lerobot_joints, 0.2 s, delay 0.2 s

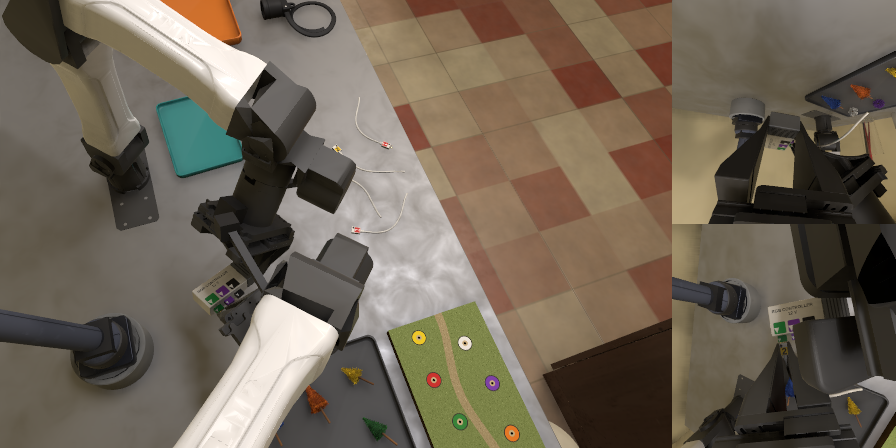R joints 44 1 109 76 63 108, 171 -31 135, -39 26 -89, 86 45 -24, 10. L joints 44 8 102 77 49 -112, 217 33 112, -52 -41 -75, 49 -86 14, 36. Camera 209 -220 733, 20 40 -89, 94 -33 7
{"right_j1.pos": 44.3, "right_j2.pos": 1.1, "right_j3.pos": 108.7, "right_j4.pos": 76.4, "right_j5.pos": 63.0, "right_j6.pos": 108.2, "right_grip.pos": 13, "left_j1.pos": 44.3, "left_j2.pos": 7.8, "left_j3.pos": 101.7, "left_j4.pos": 76.7, "left_j5.pos": 48.8, "left_j6.pos": -111.7, "left_grip.pos": 48}

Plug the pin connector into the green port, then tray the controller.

{"right_j1.pos": 44.3, "right_j2.pos": 1.1, "right_j3.pos": 108.7, "right_j4.pos": 76.5, "right_j5.pos": 63.0, "right_j6.pos": 108.2, "right_grip.pos": 33, "left_j1.pos": 44.3, "left_j2.pos": 7.8, "left_j3.pos": 101.7, "left_j4.pos": 76.3, "left_j5.pos": 48.9, "left_j6.pos": -111.7, "left_grip.pos": 34}
